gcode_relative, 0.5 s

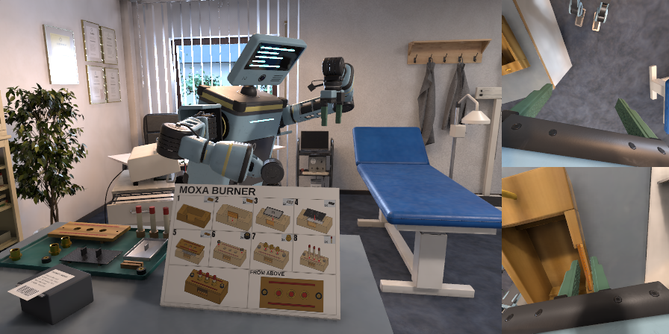R 457 -390 57, -1 -1 -100, 52 -85 0, 20. L 428 60 373, 0 0 -100, 0 100 0, 110. Base. Camera 1073 -1267 512, -61 77 -21, 79 62 -1

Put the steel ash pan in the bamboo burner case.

T1 G91 G1 X-6.9 Y-4.4 Z25.5 A0.2 B0.5 C-1.8 S19.8
